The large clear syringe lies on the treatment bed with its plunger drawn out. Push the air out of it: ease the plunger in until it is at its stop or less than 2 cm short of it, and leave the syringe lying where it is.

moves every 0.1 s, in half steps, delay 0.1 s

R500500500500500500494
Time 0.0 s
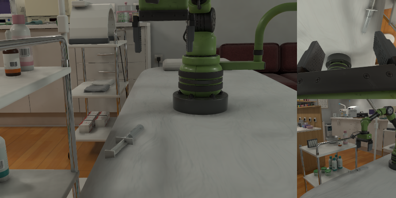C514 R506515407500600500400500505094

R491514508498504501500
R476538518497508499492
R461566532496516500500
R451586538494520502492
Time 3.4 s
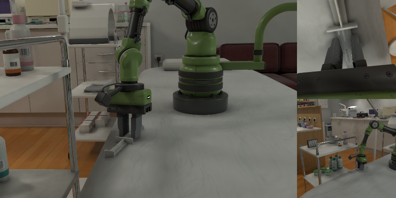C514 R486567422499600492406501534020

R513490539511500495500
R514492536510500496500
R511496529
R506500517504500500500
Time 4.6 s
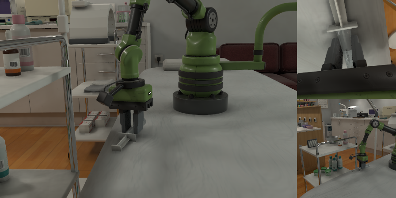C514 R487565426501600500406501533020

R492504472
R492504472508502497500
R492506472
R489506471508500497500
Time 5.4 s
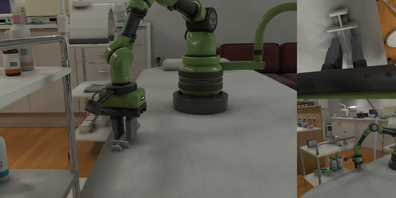C514 R484566416504600506406502533020

R495506484
R496502490501500502500
R499498498495500503500
R505498511489502505500
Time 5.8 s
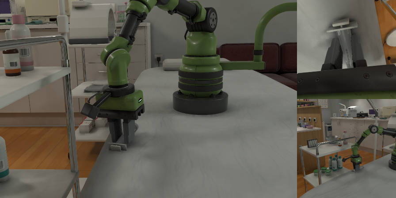C514 R483566413504600507406501533020

R510500527484502505500
R515504538483500506500
R515506543483500506500
R514508536486500504500
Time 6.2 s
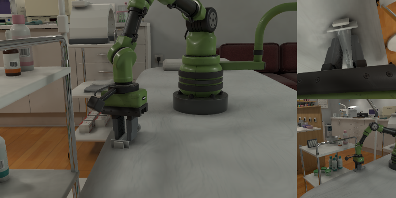C514 R484566417501600499406501534020

R509506525490500504500
R504504514
hold
hold
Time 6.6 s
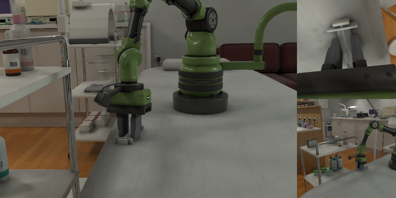C514 R486567422499600492406501534020

hold
hold
R500502500500500500525
hold
hold
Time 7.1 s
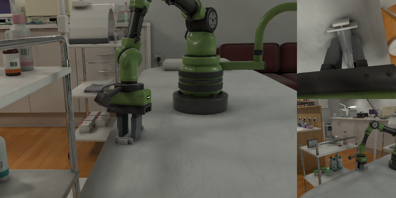C514 R486567422499600492406501533032

hold
R501486502500500500530
R501462502
R500432504500500500528
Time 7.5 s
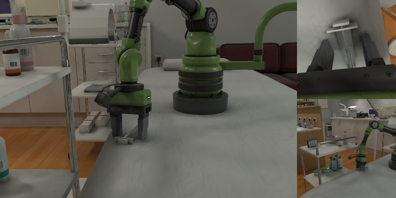C514 R486567422499600492406501533066

R502402506
R501388509
R501386509
R502402506
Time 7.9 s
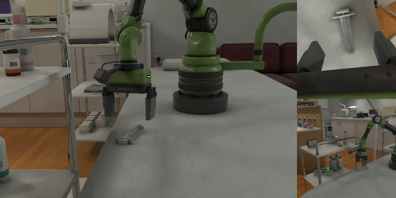C514 R486553423498600492406501533094

R500426504
R500452504
R499476503500500500500
hold
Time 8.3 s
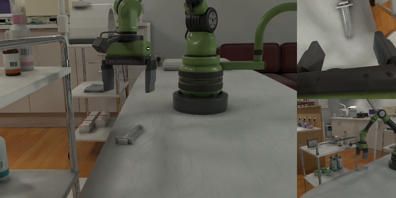C514 R486539424498600492406501533094

hold
hold
hold
hold
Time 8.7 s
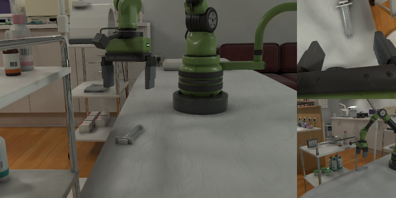C514 R486537424498600492406501534094

hold
hold
hold
hold
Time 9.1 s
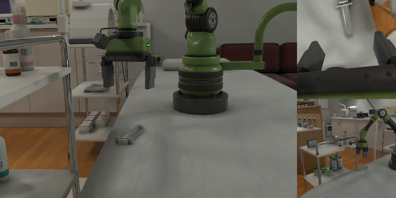C514 R486537424498600492406501534094

hold
hold
hold
hold
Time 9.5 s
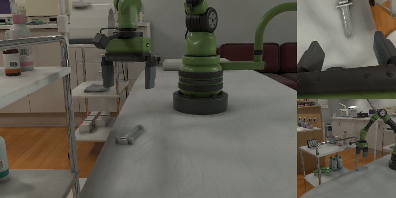C514 R486537424498600492406501534094

done
